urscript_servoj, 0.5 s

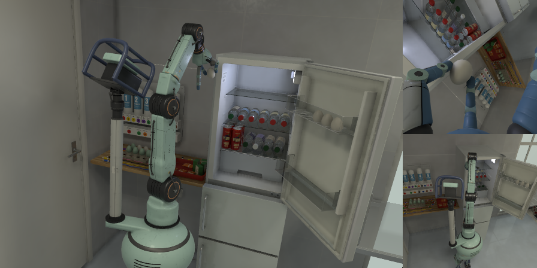R joints 26 -10 43 6 102 -127, 311 -110 753, 63 -21 -75, -14 92 -37, 96, tips 0 -44 147, 97 56 127, -9 8 148. Torso joints 317. Base. Camera -1186 -342 925, 94 15 -31, 18 -98 7
servoj([0.4514, -0.1779, 0.7427, 0.1078, 1.7860, -2.2201])
rq_move(83)
set_thumb([0.000, -0.044, 0.147])
set_index([0.097, 0.056, 0.127])
set_middle([-0.009, 0.008, 0.148])
set_torso([0.317])
set_base([0.000, 0.000, 0.0000])

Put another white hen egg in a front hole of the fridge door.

servoj([0.4710, -0.1785, 0.7445, 0.1220, 1.7862, -2.2301])
rq_move(110)
set_thumb([0.000, -0.034, 0.145])
set_index([0.098, 0.056, 0.126])
set_middle([-0.005, -0.003, 0.144])
set_base([0.000, -0.014, -0.0475])
